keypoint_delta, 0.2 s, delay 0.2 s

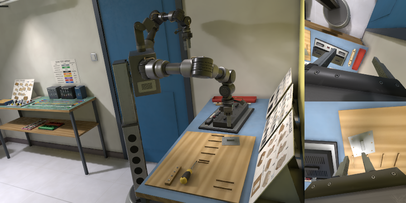R 372 627 1376, 0 100 0, -30 0 -95, 39. L 260 229 2064, 0 100 0, 37 0 93, 110. Base. Camera 738, -4 30 95, 99 15 0

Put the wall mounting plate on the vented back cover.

R494554468497500495505500502 L500500499 B500500500
